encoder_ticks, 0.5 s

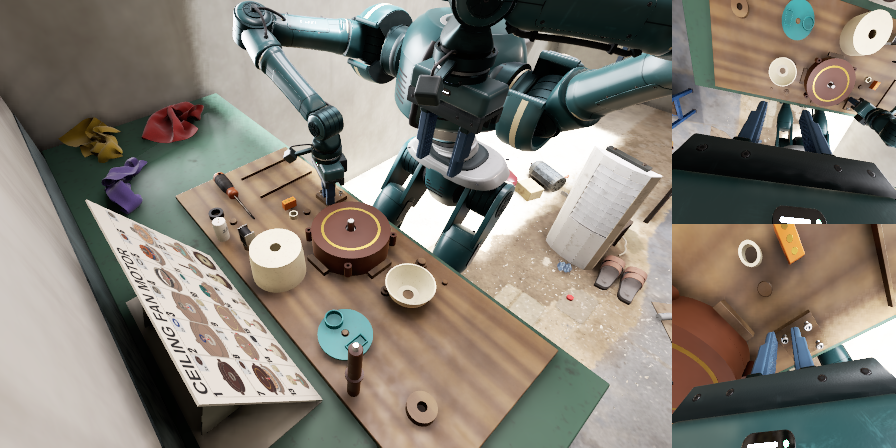R joints 105 30 -119 125 -90 65 113, 331 -97 864, -1 0 -100, -38 -93 1, 21. L joints 151 44 -122 101 -48 96 46, 387 224 1175, 0 -2 -100, -2 -100 2, 46. Torso joints 360. Base. Camera 784 460 1485, -46 -54 -71, -75 66 -1
3247,2387,692,3465,1022,2790,3338,21,3761,2554,654,3200,1502,3143,2569,46,360,0,0,2048

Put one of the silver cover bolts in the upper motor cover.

3255,2389,699,3469,1034,2797,3333,7,3761,2554,654,3201,1502,3143,2569,46,360,0,0,2048
